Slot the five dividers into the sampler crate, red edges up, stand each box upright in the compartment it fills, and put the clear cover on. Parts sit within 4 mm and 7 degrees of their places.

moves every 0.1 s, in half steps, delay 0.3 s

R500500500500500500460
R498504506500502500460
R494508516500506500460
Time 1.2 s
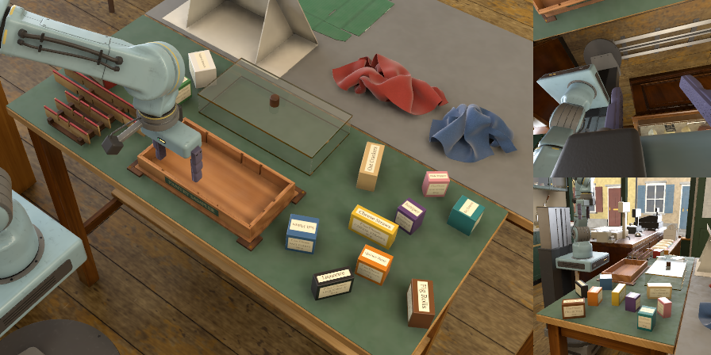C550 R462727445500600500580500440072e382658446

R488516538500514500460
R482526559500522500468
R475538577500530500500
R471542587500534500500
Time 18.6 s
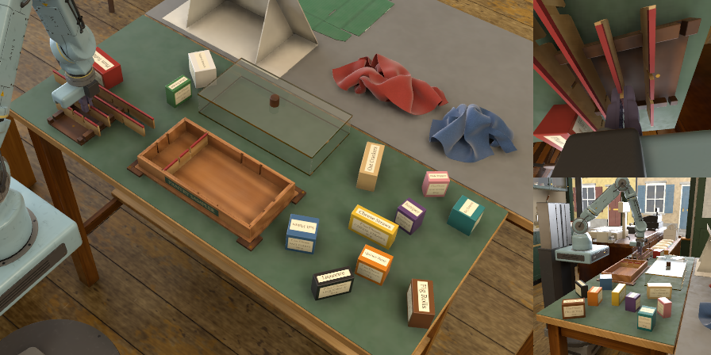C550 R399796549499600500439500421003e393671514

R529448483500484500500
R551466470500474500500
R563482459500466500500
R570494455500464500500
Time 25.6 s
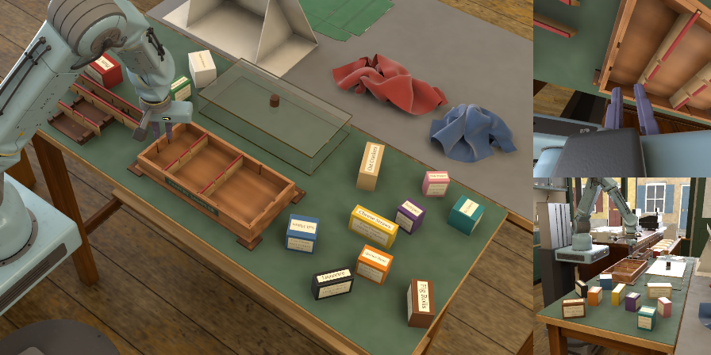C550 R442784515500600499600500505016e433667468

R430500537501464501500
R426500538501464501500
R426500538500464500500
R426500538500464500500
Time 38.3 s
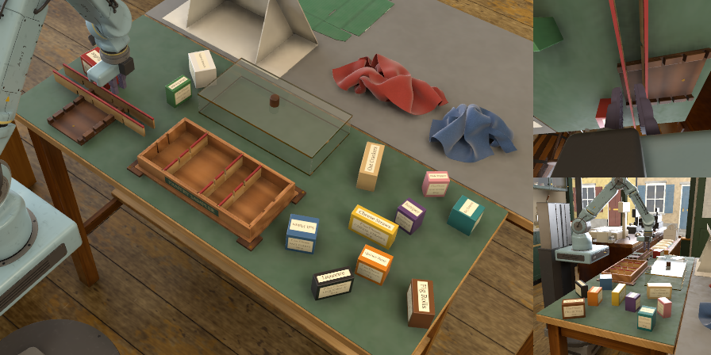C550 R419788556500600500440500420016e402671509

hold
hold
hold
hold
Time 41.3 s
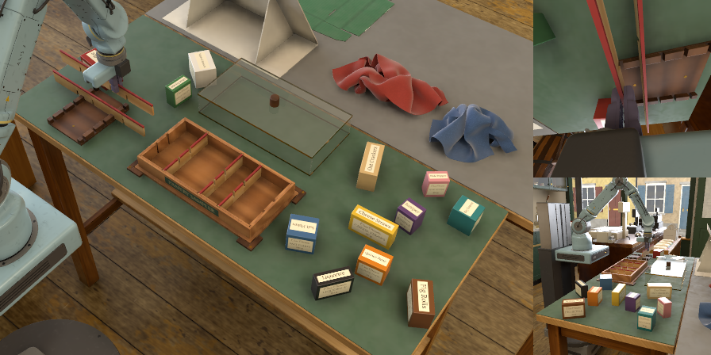C550 R422784552500600500439500421003e403668505

R582500431e553496456
R581500430
R582500429
R581500430
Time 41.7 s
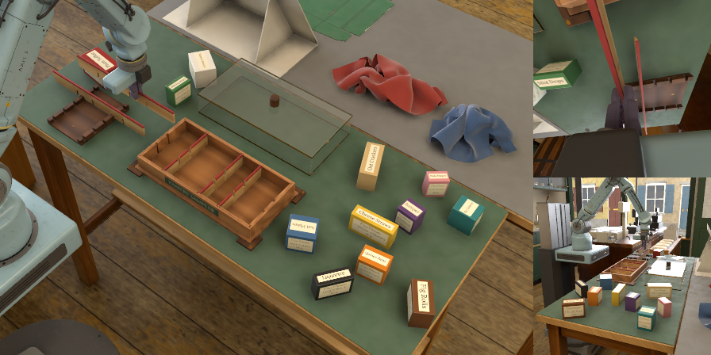C550 R436782540500600500439500421003e413666495

R581500430
R581500430
R584500430
R581502430e545512452
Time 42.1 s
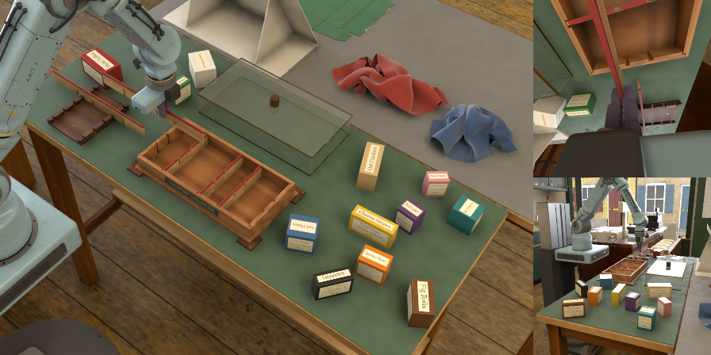C550 R456782523500600500439500421003e423666485

R581502430e545514449
R581500430
R578504433
R570514442
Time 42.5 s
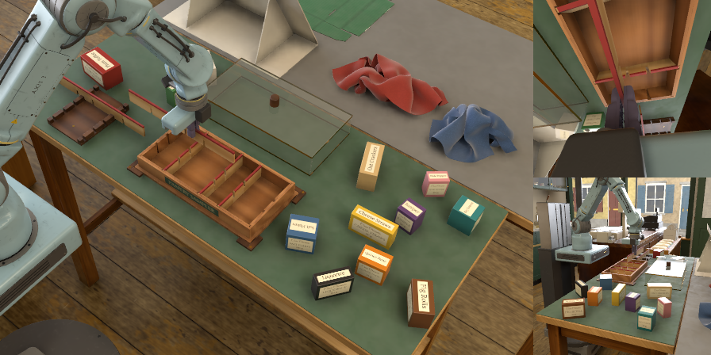C550 R474782507500600500439500421003e433668475

R554526454
R527528476
R509524492
R501514499
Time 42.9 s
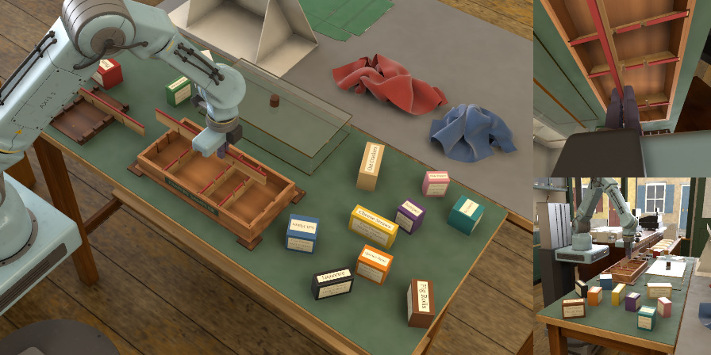C550 R489785495500600500439500421003e441673468

hold
hold
hold
hold
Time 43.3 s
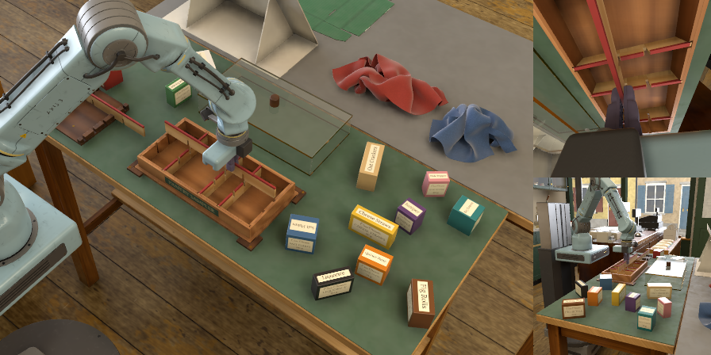C550 R490789493500600500439500421003e443675468

R500502500
R500504500
R500508500
R499510501
R499512501
R500514500
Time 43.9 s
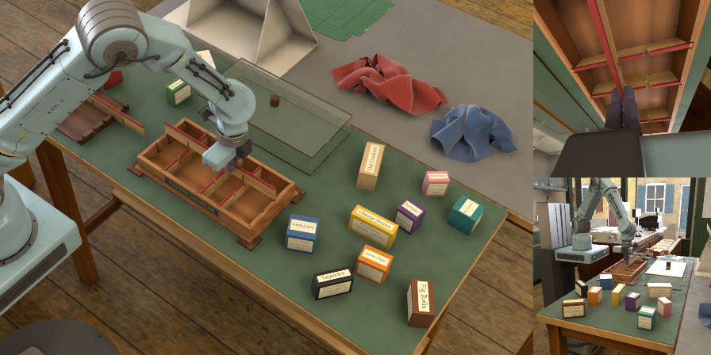C550 R490789493500600500439500421003e443676468

R500520500
R500524500
R500526500
R500526500
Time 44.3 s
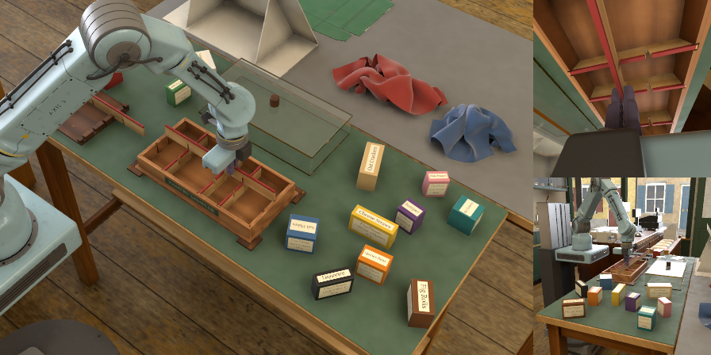C550 R490793493500600500439500421003e445678469

R500522500
R500518500
R500510500
hold
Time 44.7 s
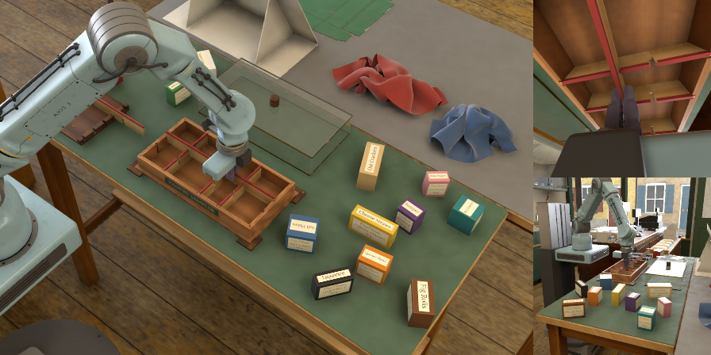C550 R490798493500600500439500421003e447681470

hold
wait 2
R500502500500500500510
R500502500500500500507
hold
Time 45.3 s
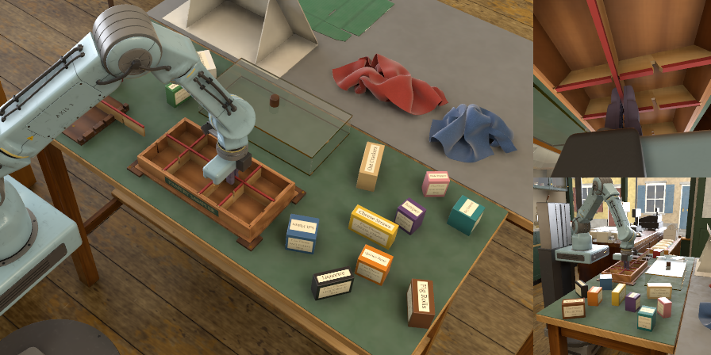C550 R490799493500600500439500421003e448682471

hold
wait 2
R501482501
R502464504
R492440509
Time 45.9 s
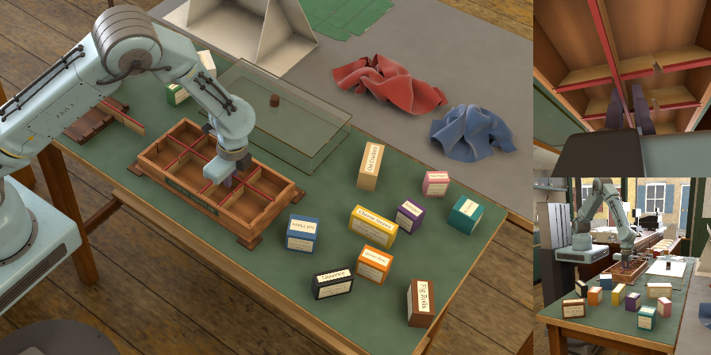C550 R490800493500600500439500421013e448682471

R480430517e461456490
R452444535
R428470551500500500503
R414490563
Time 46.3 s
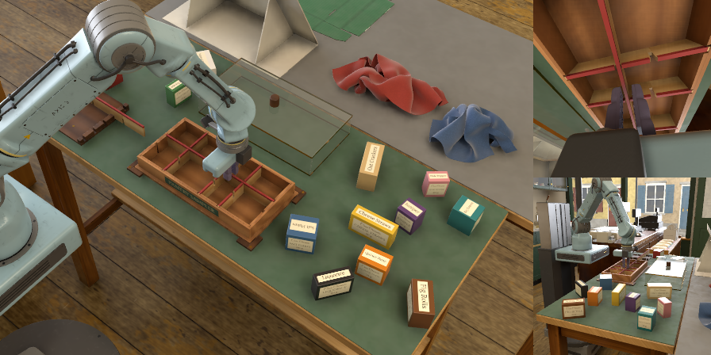C550 R489790495500600500439500421013e442675469

R413496565
R413500565
R412500563
R410500565
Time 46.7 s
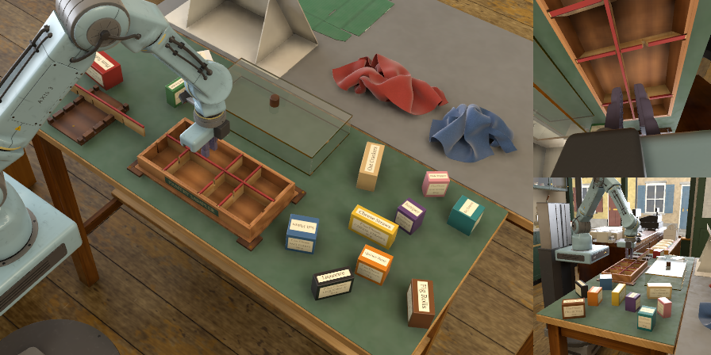C550 R471784508500600500439500421016e431668477

R410500565
R413500565e460494539
R413500565
R410500565
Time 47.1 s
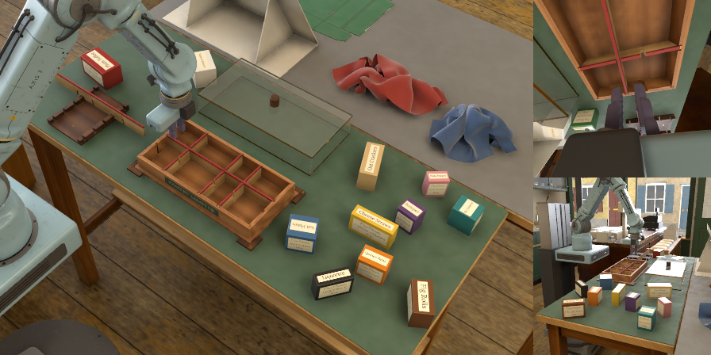C550 R454784520500600500439500421016e421666487

R412500563
R412498563
R413500565
R412502566
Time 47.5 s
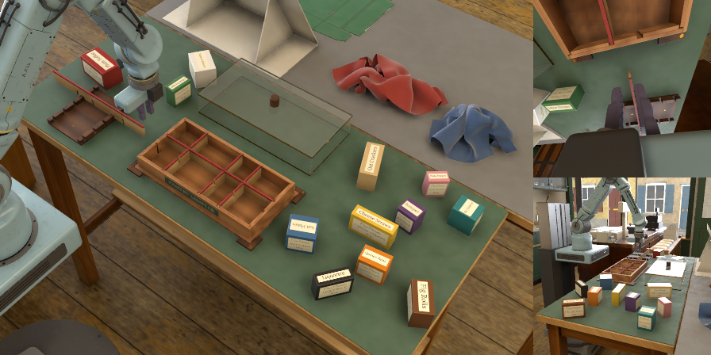C550 R432784536500600500439500421016e410665496

R416506562
R427518552
R443528540
R469530523
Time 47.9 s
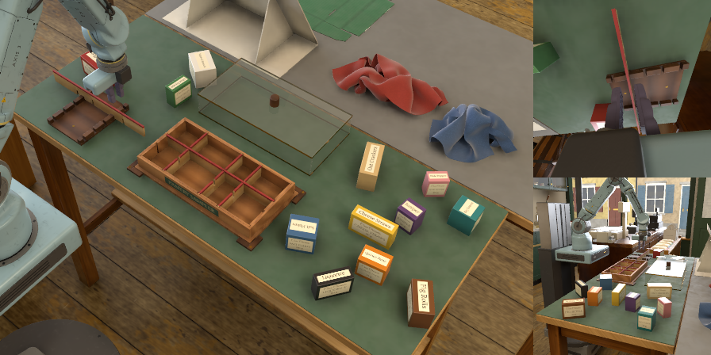C550 R413784550501600500439500421016e398666505

R491526508
R501514501
hold
hold
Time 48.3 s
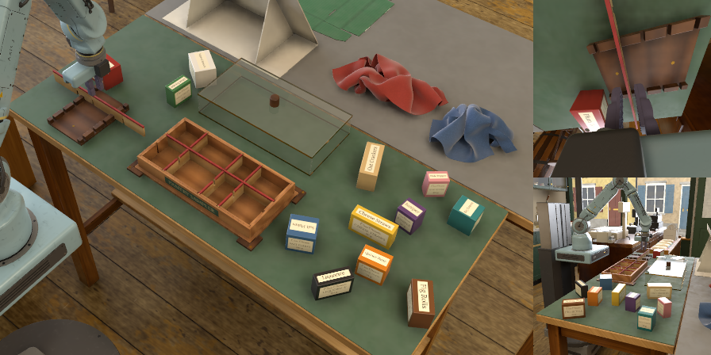C550 R405790556501600500439500421016e394671512

hold
hold
R500512497e513508503
R500524497e513514509
R500532497499500501500e507520517
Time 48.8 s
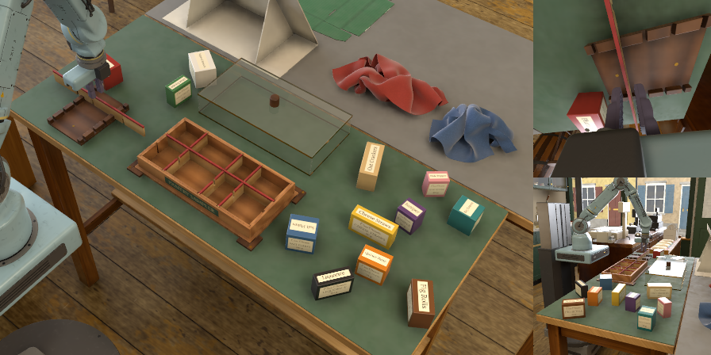C550 R406791556500600500439500421016e394671513

R496534496e504520520
R496528496
R499518499
R499510499
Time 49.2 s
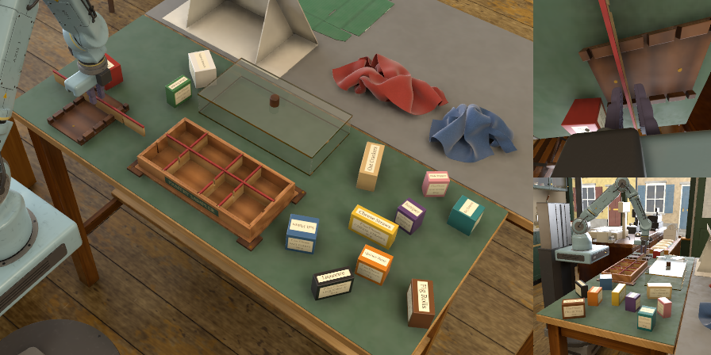C550 R405798555500600499439499421016e396675516

hold
hold
R500500500500500500484
hold
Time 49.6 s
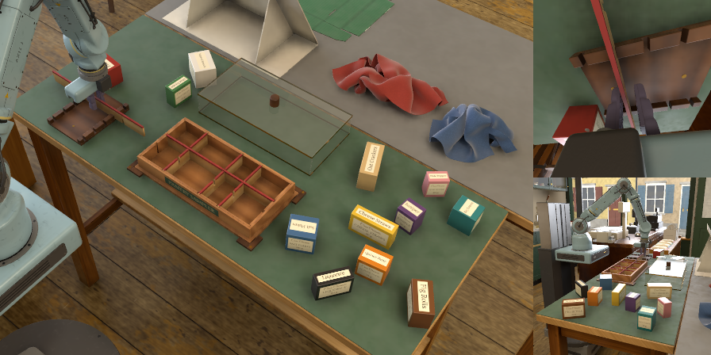C550 R405800555500600499439499421016e397676517

hold
hold
hold
hold
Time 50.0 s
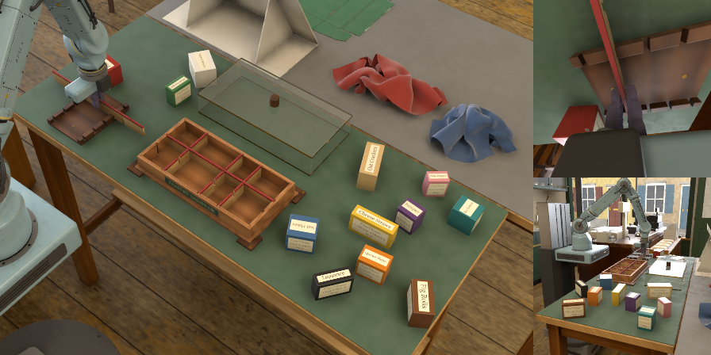C550 R405800555500600499439499421003e397676517

hold
hold
R500484500
R500468500
R499448499
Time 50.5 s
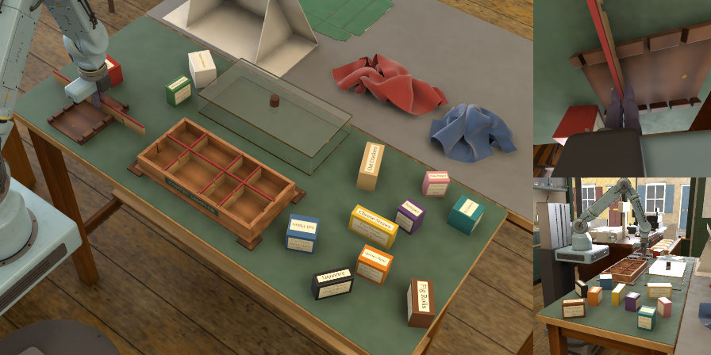C550 R405800555500600499439499421003e397676517

R501432499
R508422491499490501500
R516424485499480501500
R523446480500472500500
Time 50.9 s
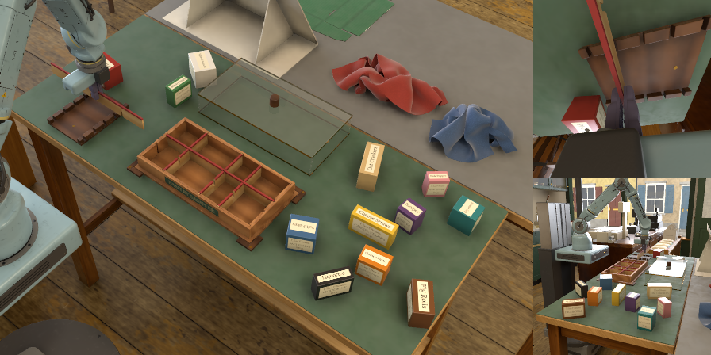C550 R405787554500600499440499420003e395670511

R526464477500466500500
R530482476500464500500
R531490474500462500500
R528496474500462500500
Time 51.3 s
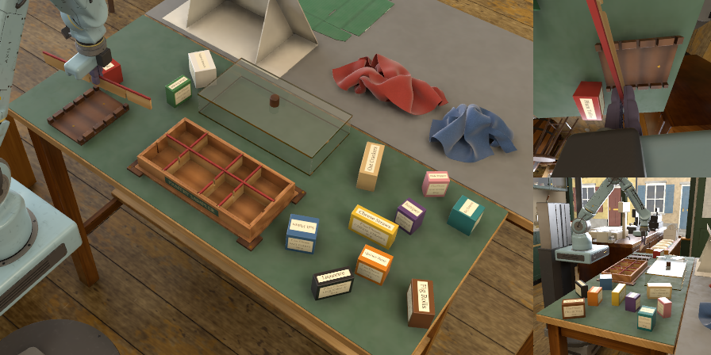C550 R409777551499600499456499410003e397662500

R528498474500462500500
R528500474500464500500
R530500476500464500500e530498476
R530500476500464500500e530498476
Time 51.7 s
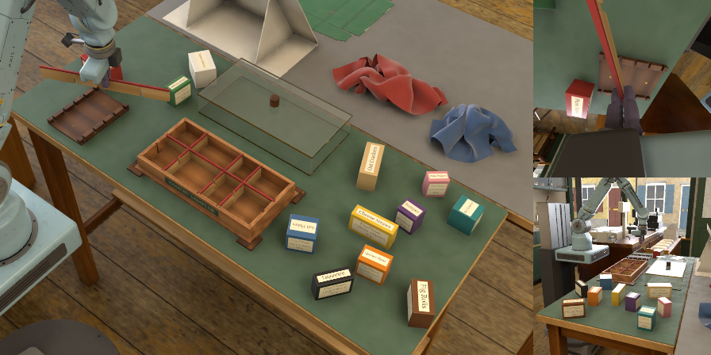C550 R417775544499600499487499401003e402661495

R530500473500464500500e526498477
R528500474501462499500e523498477
R528500474501462499500
R528500474500464500500
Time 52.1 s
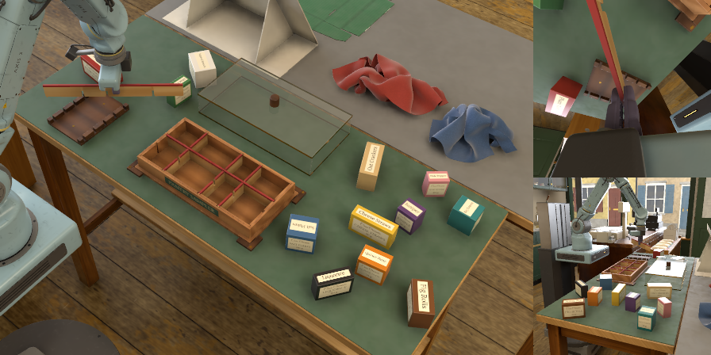C550 R423775539500600499515499401003e408660490

R528500474500464500500
R528502474500462500500
R528500474500464500500
R528500474499464499500
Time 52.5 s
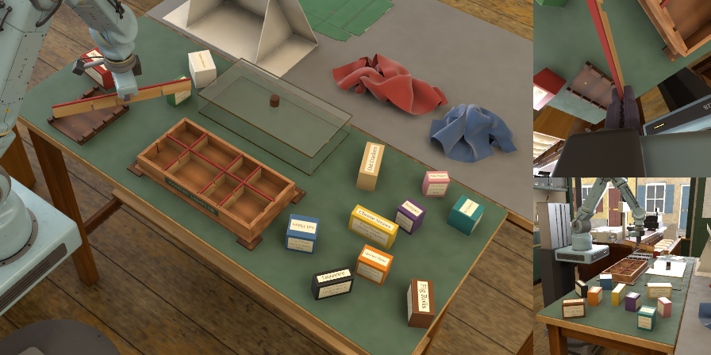C550 R429775533500600500543500410003e413660485

R528500474499464499500
R528500474500464500500
R528500474500464500500
R528500474500462500500
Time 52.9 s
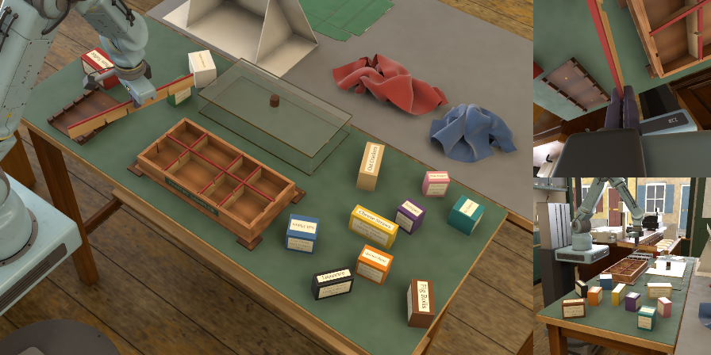C550 R435775528500600499563499423003e418660480

R530500476500462500500
R530500476500464500500
R528500474500464500500
R528500474500464500500e525506466
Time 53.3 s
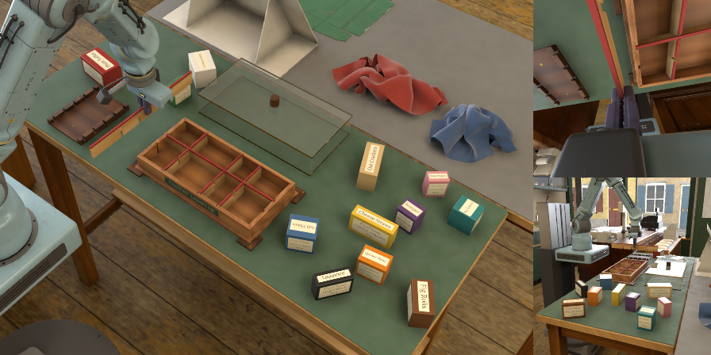C550 R442775522500600500585500447003e422661474

R530500473500462500500
R530500473500462500500
R528500474500464500500
R528500474500464500500
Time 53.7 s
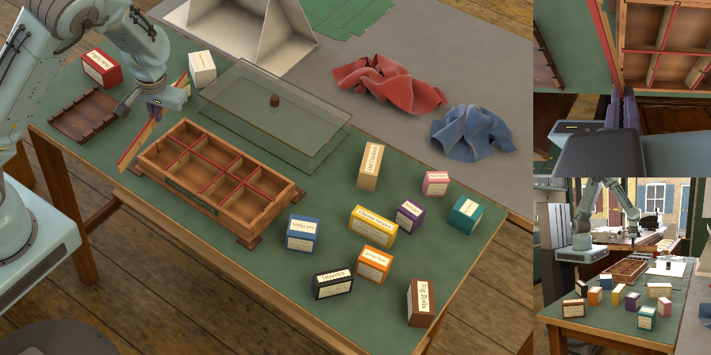C550 R448775517500600500595500469003e427662468

R528500474500462500500
R528500474500462500500
R528500474500464500500
R528500474500464500500
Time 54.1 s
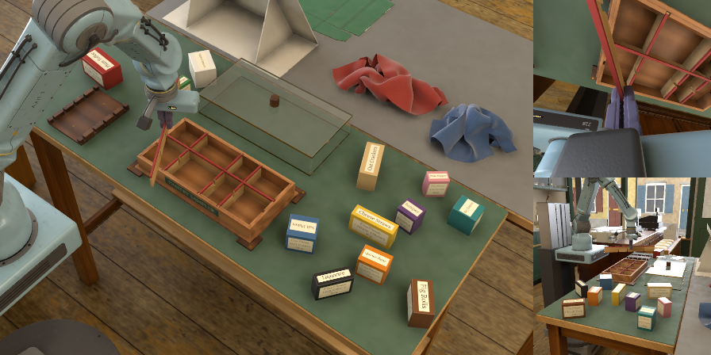C550 R454775511500600500600500498003e431663461

R530500473500464500500
R528500474500464500500
R528500474500462500500
R528500474500462500500
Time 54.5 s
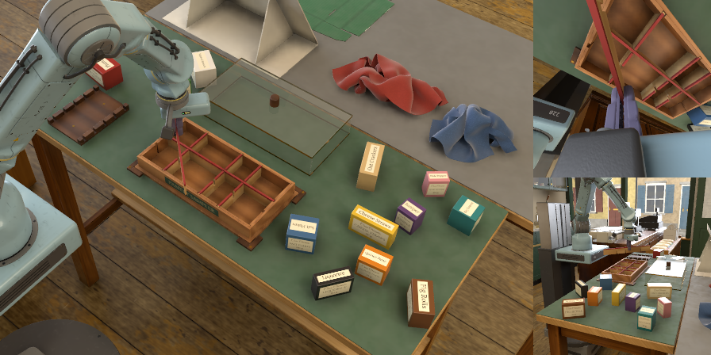C550 R461775505500600500596500529003e435665455

R528502474500462500500
R528506474500464500500
R530510476500464500500
R531516474500464500500e526524467
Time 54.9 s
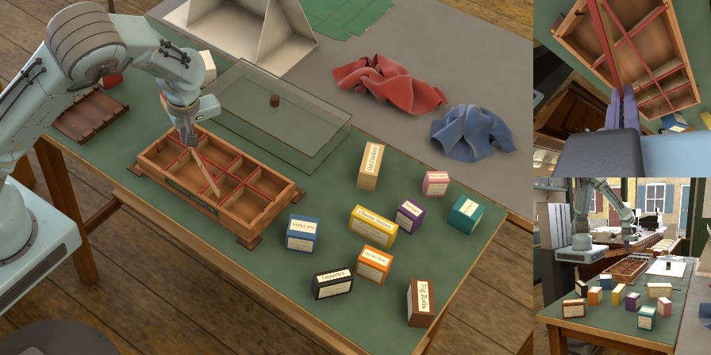C550 R466776500500600500585500552003e438667449

R527526476500466500500
R520540480500472500500
R513550488500482500500
R507542493500492500500
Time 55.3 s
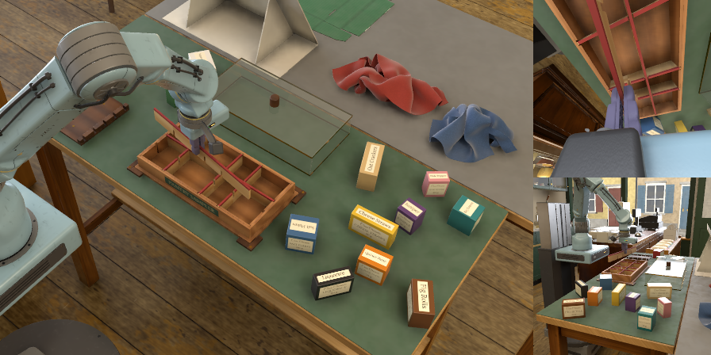C550 R473781494500600500566500575003e443672443

R503530497500496500500
R499514501
hold
hold
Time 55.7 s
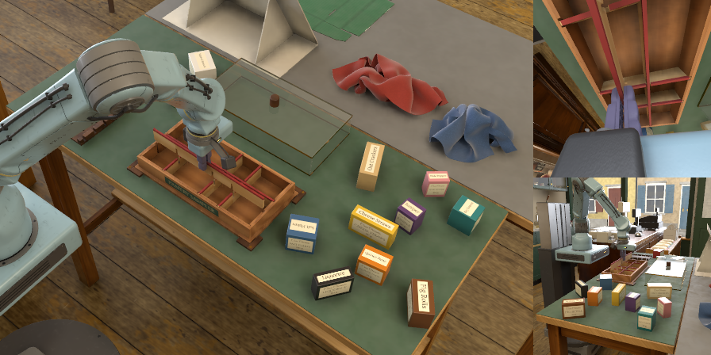C550 R474788492499600500561500579003e448677443

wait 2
R501502499
R501504499
R501506501
R501510501
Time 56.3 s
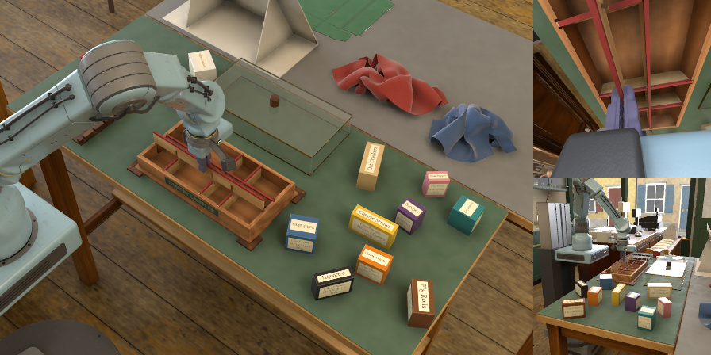C550 R474789492499600500561500579003e449678443

R500512500
R500514500
R500518500
R500524500
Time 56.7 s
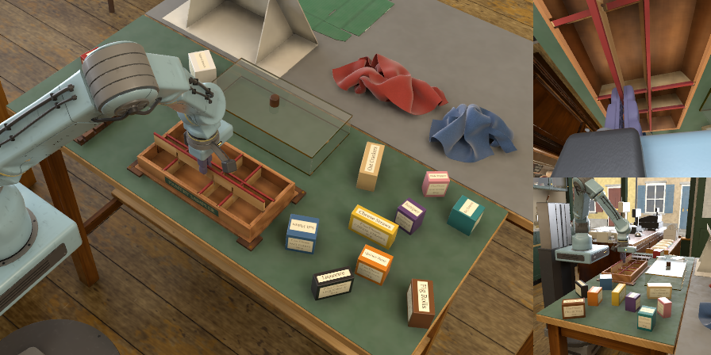C550 R475791493499600500561500579003e450679444

R500526500
R500526500
R500522500
R500518500
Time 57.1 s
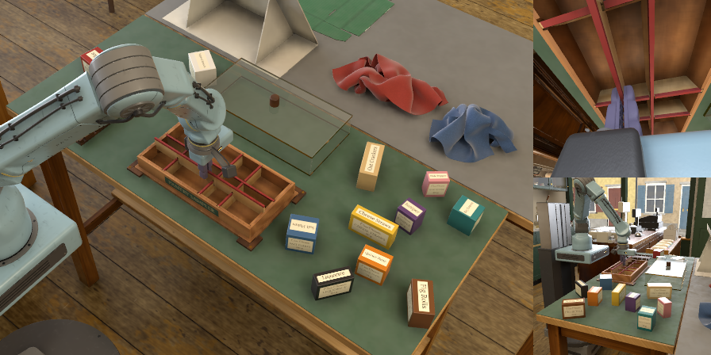C550 R475797493499600500561500579003e452682446

R500510500
hold
hold
hold
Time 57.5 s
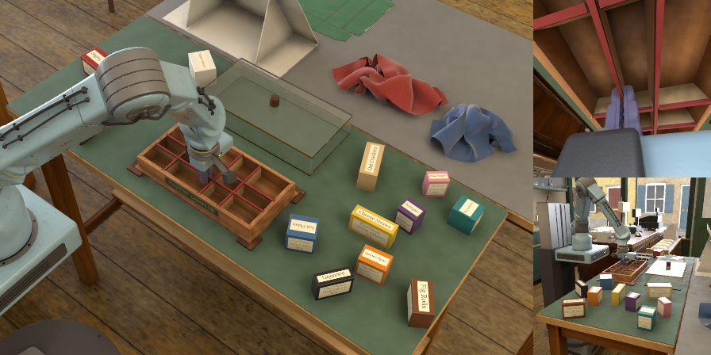C550 R475800493499600500561500579003e453684447

hold
R500502500500500500510
R500502500500500500507
hold
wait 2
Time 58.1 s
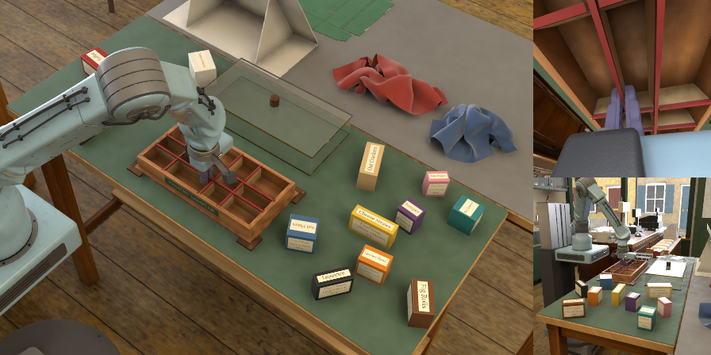C550 R475800493499600500561500579014e453684447

hold
R499484499
R497466497
R497446497
R496434502
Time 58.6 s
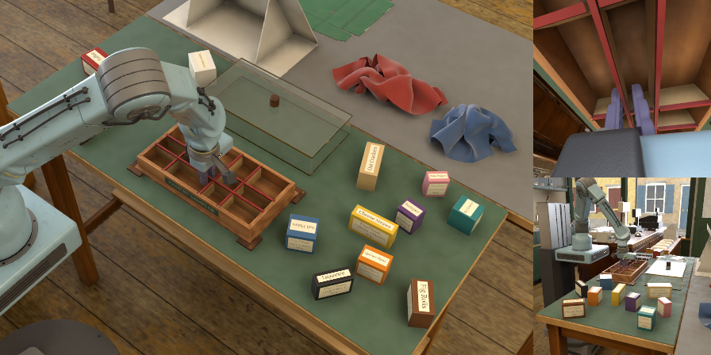C550 R474800493499600500561500579013e453683447

R481442521500502500500
R463460542e478476518
R446480564500504500500
R436494575500504500540
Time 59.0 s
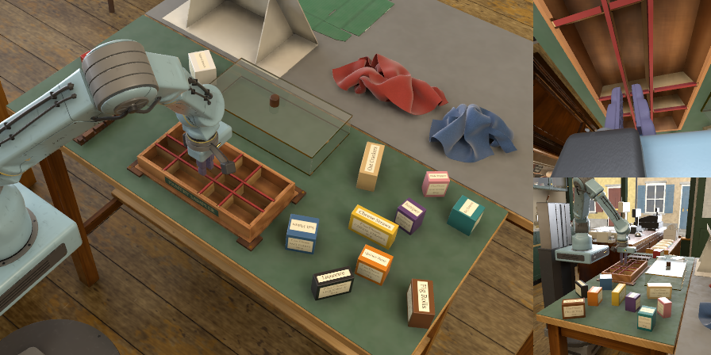C550 R473787493500600500561500579013e446675444

R430500579500504500540
R430502579500504500540
R430500579500506500540
R431500581500504500537
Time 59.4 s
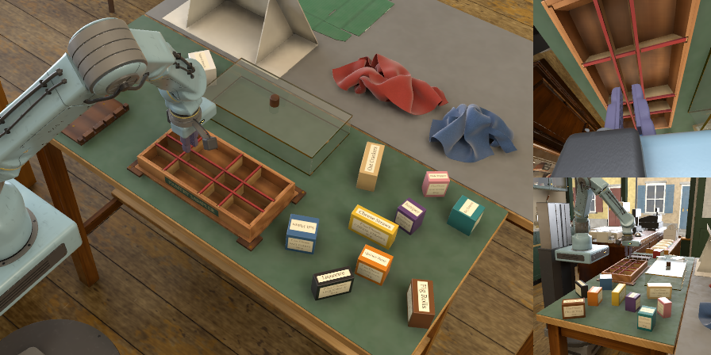C550 R461784507500600500563500577016e443672456

R431500578501504501500e487508563
R431502578501504501500e487512563
R430502579500504500500e480510568
R430500579500504500500
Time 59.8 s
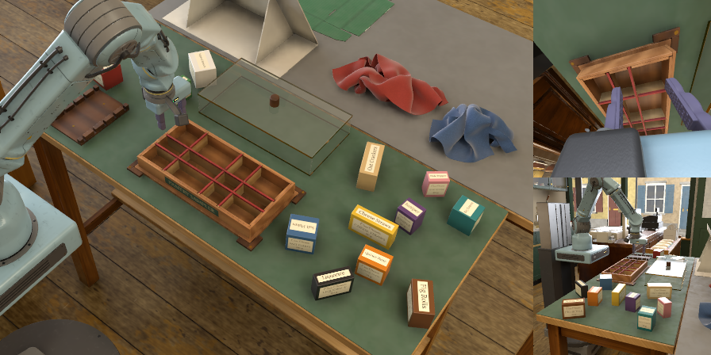C550 R444784526500600500567500575070e439672471

R430500579500504500500
R430502579500506500500
R431502578
R430500579500504500500
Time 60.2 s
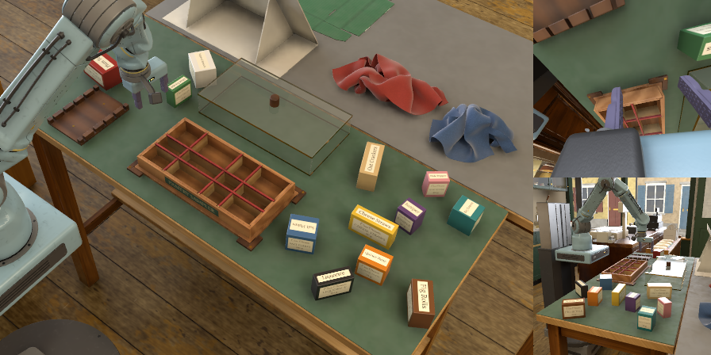C550 R430784541500600500569500573070e434675486

R431500578500504500500
R431500578501504501500e470526561
R440502567501504501500e475526552
R452500557500504500500e474522544
